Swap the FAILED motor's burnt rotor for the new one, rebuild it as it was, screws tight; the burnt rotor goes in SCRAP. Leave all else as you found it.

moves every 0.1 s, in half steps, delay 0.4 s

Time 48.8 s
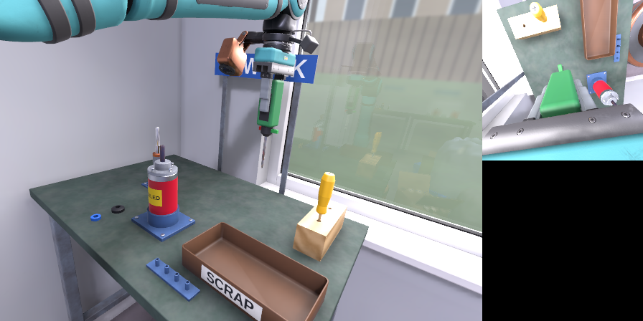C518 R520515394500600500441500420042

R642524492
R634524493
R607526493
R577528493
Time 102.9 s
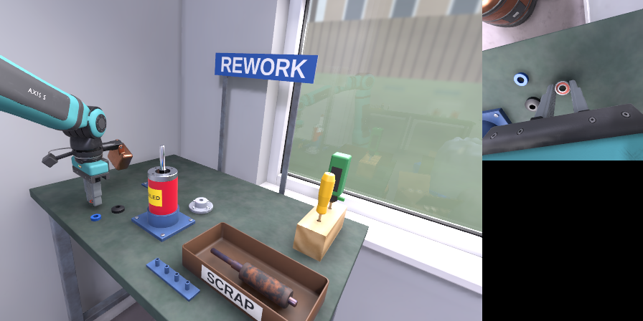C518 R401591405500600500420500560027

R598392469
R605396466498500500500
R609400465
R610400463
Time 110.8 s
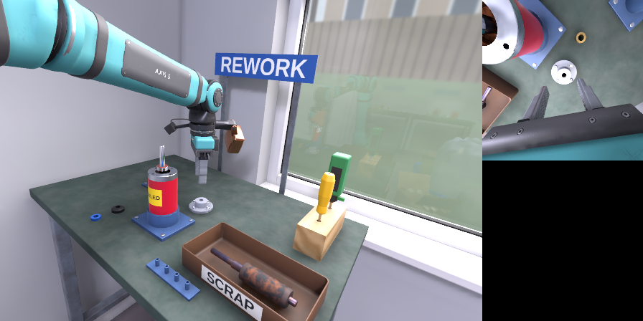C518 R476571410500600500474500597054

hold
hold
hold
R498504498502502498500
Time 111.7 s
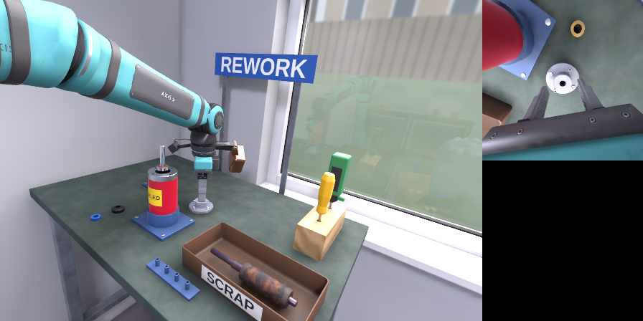C518 R477584411500600500486500599054

R500512498
hold
R498500498
hold
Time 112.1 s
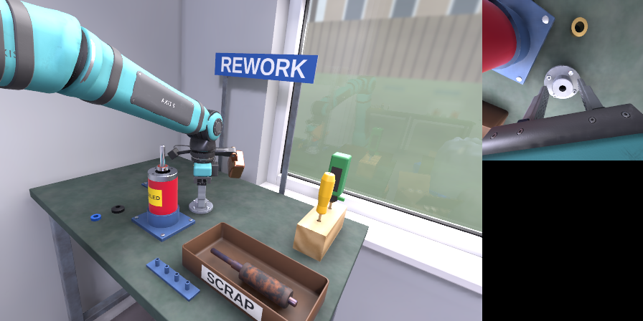C518 R477589411500600500486500599054

hold
R498498498500500500460
R500498498500500500460
R500498498500500500460
R500496498500500500490
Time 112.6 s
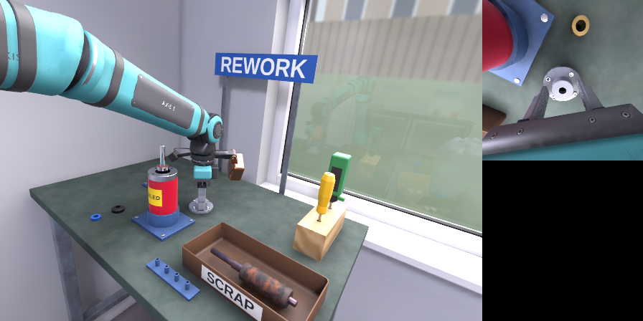C518 R477590411500600500486500599054

R498488498500500500490
R498474498500500500490
R498444498
R498410498
R497378495
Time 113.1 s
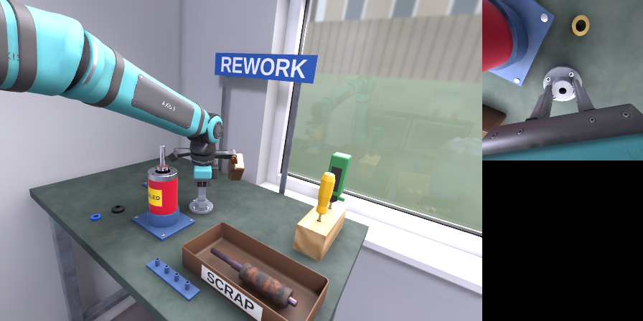C518 R477590411500600500486500599037

R495360493
R492352490
R488350487
R483352482
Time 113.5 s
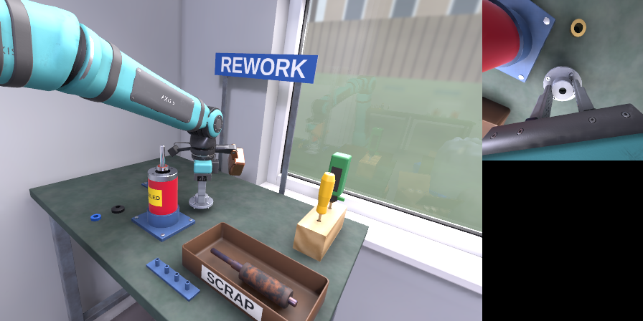C518 R477584411500600500486500599037

R476354477
R466362467
R451370451
R434394435
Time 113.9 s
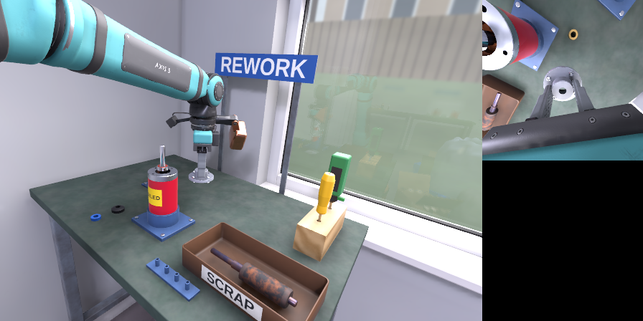C518 R476562410500600500486500599037

R416422420
R413452417
R420474423
R443494441
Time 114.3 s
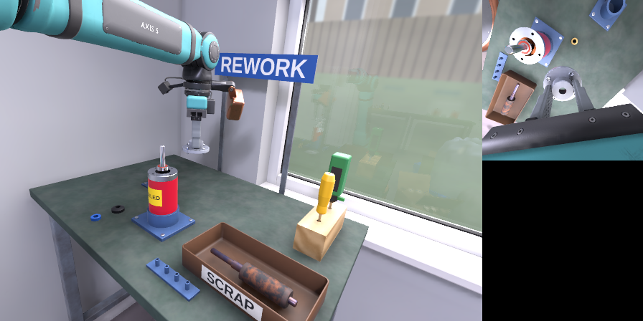C518 R471541406500600500486500599037

R464512464
R483520484
hold
hold
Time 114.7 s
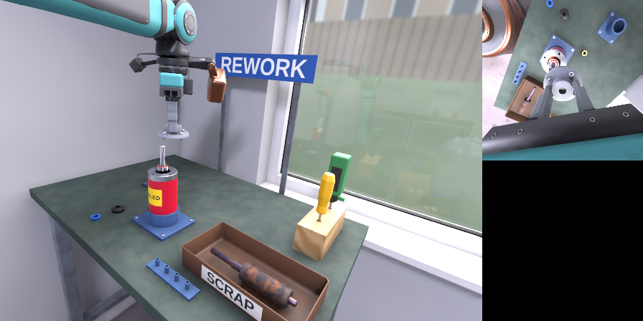C518 R459531394501600500486500599037

hold
hold
R501504496
R503514496500498500500
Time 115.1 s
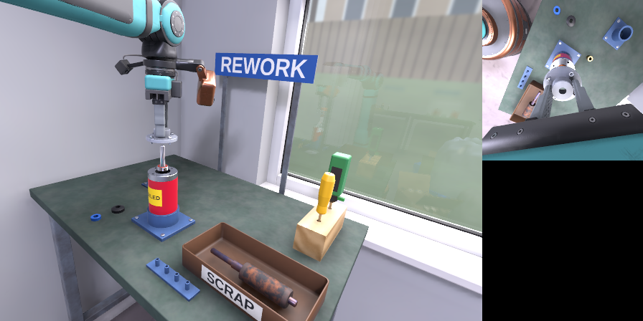C518 R454533390500600500486500599037

R503528496
R503538496
R501554496
R499564496
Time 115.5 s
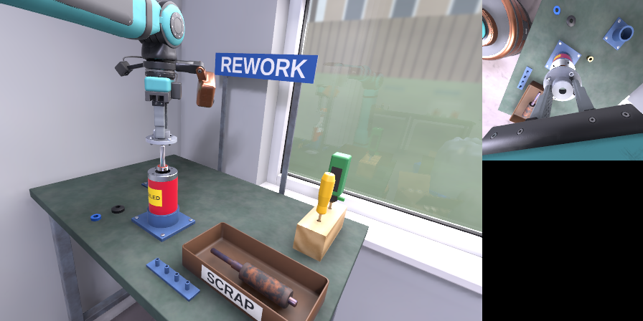C518 R454534390500600500486500599037

R498562498
R498556498
R500542498
R499532496
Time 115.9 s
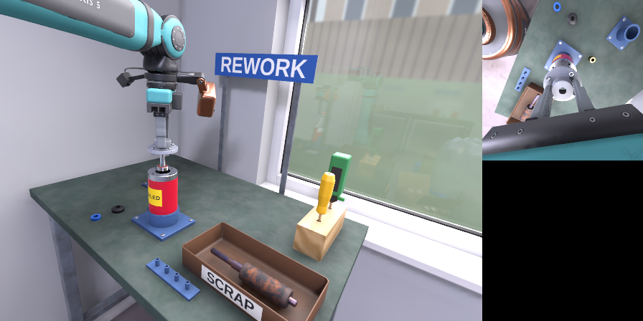C518 R455541389500600500485500599037

R500518498
hold
R500512498
hold
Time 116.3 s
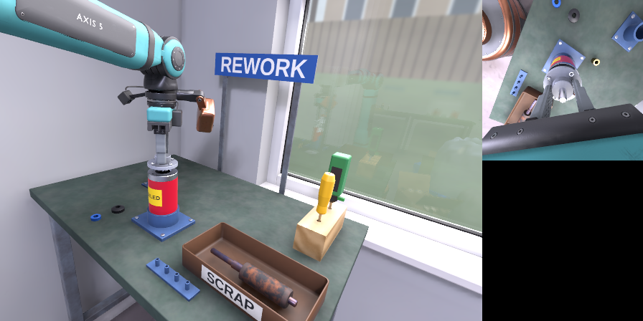C518 R455550389500600500485500599037

hold
hold
R498510498
R498514498500498500500
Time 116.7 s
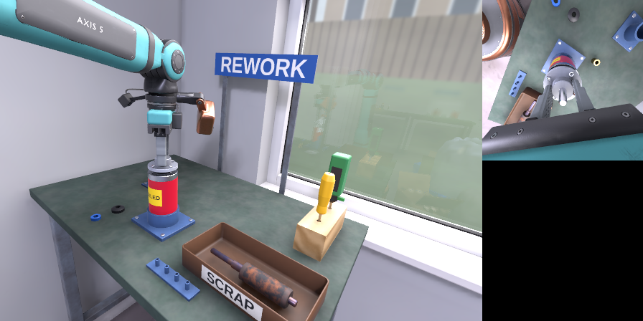C518 R455551389500600500485500599037

R498516498500496500500
R498514498500494498500
hold
R499508496
R501506494500504500500
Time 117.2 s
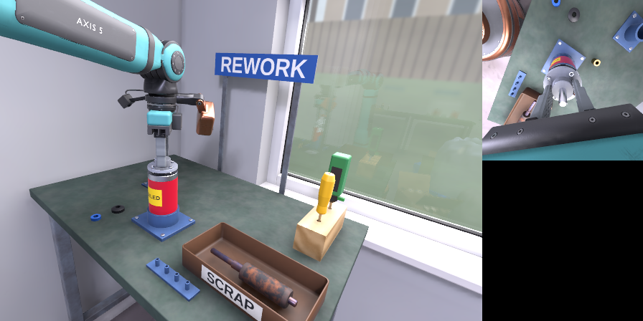C518 R455552389500600500485500599037

R503506495500510502500
R503508496
R502508500
R500508500498500498500
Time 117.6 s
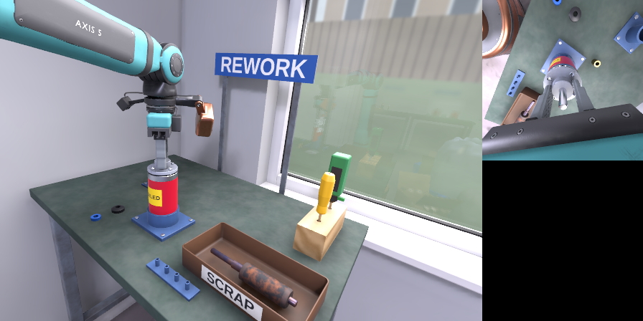C518 R455553390501600501483499598037

R500510498498496498500
R499514496
R499516496
R501516496
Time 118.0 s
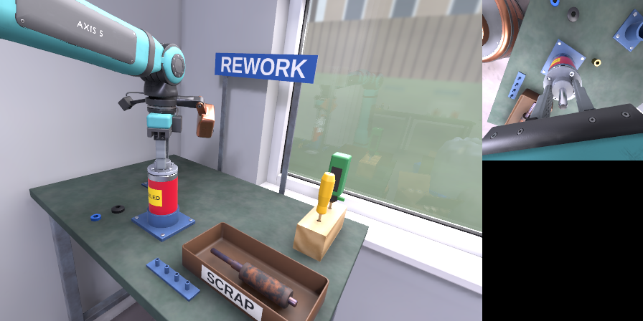C518 R455553389500600501487499599037

hold
hold
R501506496
R501500496500500500517
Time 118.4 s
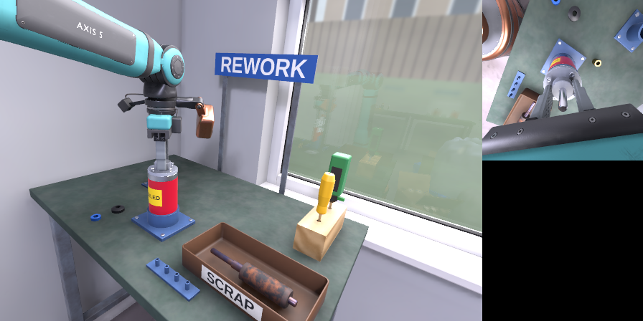C518 R455554389501600500485500599037

R501498496
hold
hold
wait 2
R498496498
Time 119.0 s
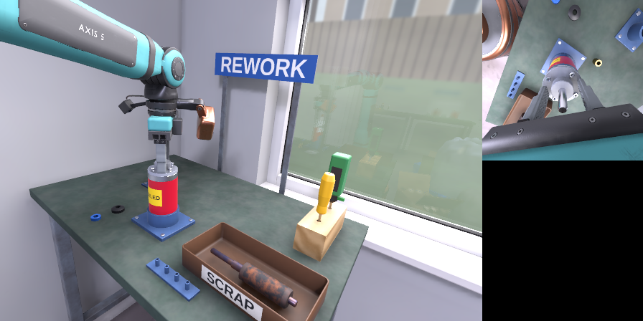C518 R455554389500600500485500599054

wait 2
R498480498
R498462498
R498430498
R500408498500498500500
R505406497500492500500
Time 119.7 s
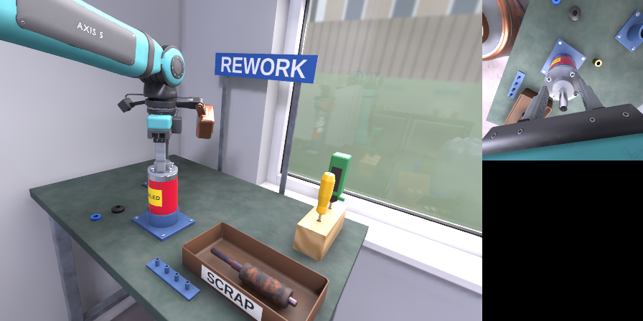C518 R455554389501600500485500599054

R511418498500484500500
R529434498500472500500
R549448500500460500500
R567462499500452500500
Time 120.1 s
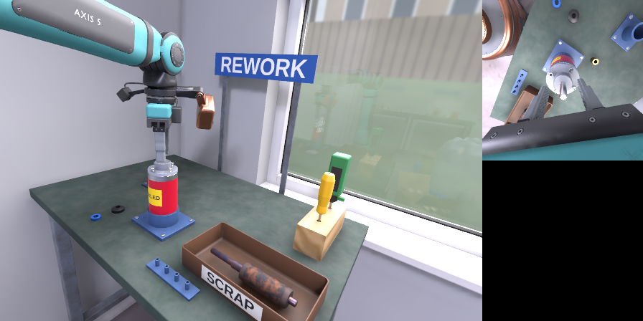C518 R455546389501600500485500599054

R580474500500450500510
R584484499500450500500
R586492499500450500500
R588496499500448500500
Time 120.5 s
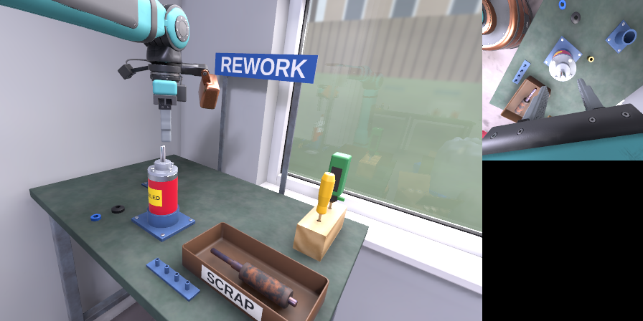C518 R458534390501600500473500596054

R588498498500448500500
R588498498500448500500
R588498498500450498500
R586498499500450498500
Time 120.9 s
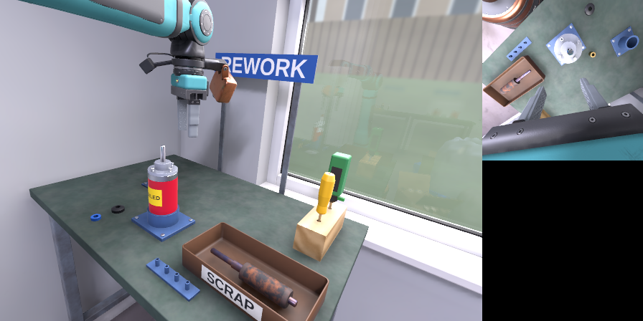C518 R471531390500600500448500585064

R586498499500450498500
R586498499500450500500
R588498499500450500500
R588498499500450500500
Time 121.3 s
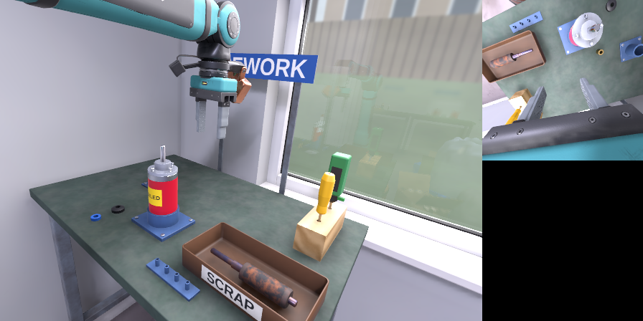C518 R485531390500600500426500567064

R588498499500448498500
R588498499500448498500
R588498498500448498500
R588500499498450500500
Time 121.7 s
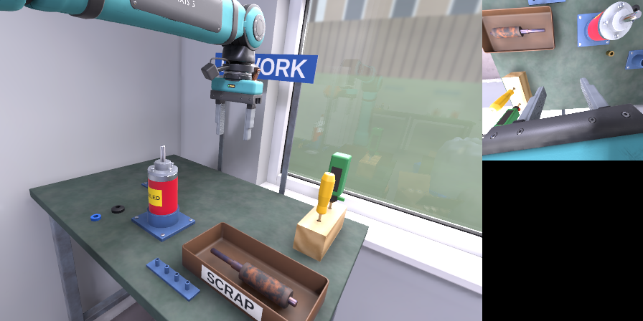C518 R499531391500600500411500545064

R588498498500450500500
R586498499500450500500
R586498497500450500500
R586498499500450500500
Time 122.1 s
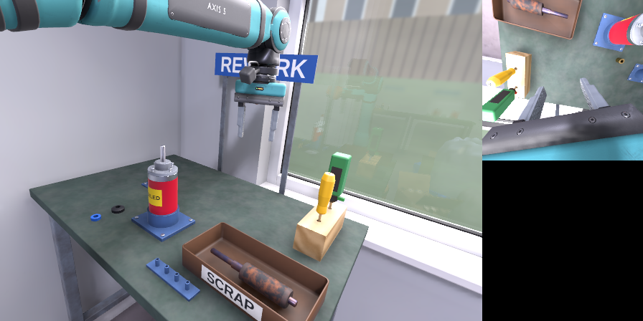C518 R512532391500600500402500518064

R588498499500450500500
R588498499500448498500
R588498499500448498500
R586498499500448498500
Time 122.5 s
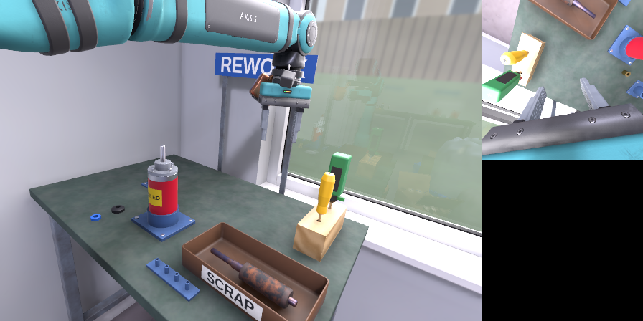C518 R526532391500600500400500490064

R586500499498450500500
R588500499498450500500
R588498499498450500500
R586498499500450500500
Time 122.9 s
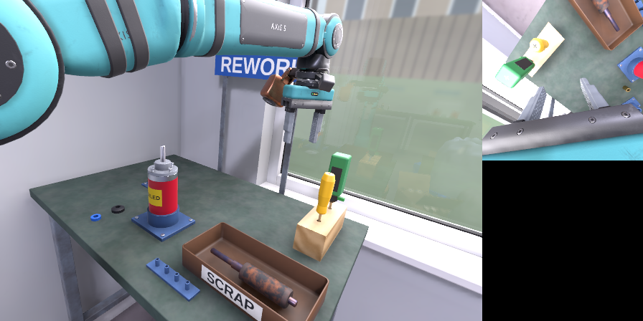C518 R540532392500600501407501463064

R582498498500452500500
R566498497500462500500
R547498497500472500500
R527498497500484498500
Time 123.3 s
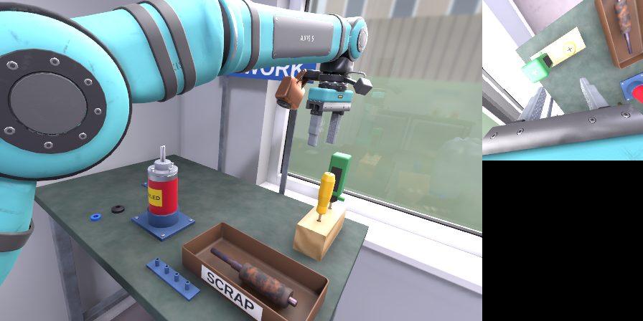C518 R554532392500600500421500439064

hold
hold
hold
R500496498500500500500
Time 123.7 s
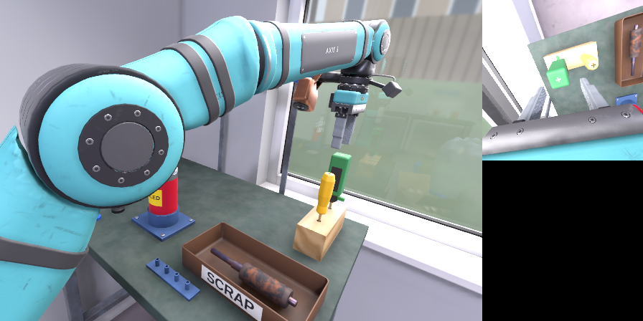C518 R565532393500600500436500423064

hold
hold
hold
R499512496
